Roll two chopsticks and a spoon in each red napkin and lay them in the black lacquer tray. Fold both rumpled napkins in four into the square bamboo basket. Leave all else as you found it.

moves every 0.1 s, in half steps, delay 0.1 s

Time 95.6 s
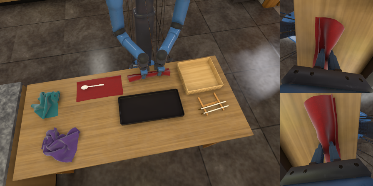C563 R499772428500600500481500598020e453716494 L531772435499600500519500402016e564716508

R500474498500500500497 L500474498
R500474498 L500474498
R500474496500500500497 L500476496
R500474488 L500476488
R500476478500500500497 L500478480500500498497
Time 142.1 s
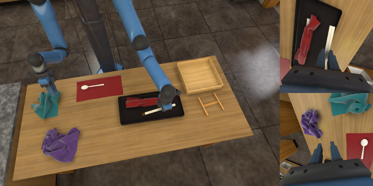C563 R363714362508591459484542589027e356714446 L530733345500600500530500405013e495667416

hold
hold
hold
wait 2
R500504504 L490502508
R500510508502500500500 L476506518
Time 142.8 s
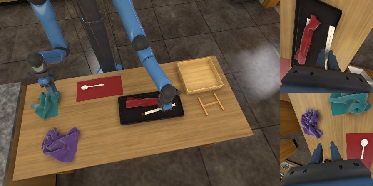C563 R363714362508591459484542589027e356714447 L529733345500600500530500405013e495669417

R500516516506500500500 L456512530500502500500
R500522520506500502500 L440514539
R498528522506500502500 L432518547500502500500
R498530524508500502500 L427520551
R500528526508500502500 L427520551502502500500
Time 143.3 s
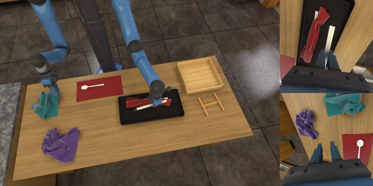C563 R362721368506593464483536592027e356715452 L513737356500600500529500404013e484690430

R502530526508500500500 L425520549
R500530524508500500500 L427520549500502502500
R500530524508498502500 L427520549
R500528524508498502500 L427518549502502500500
R500528524508500502500 L427518549502502500500
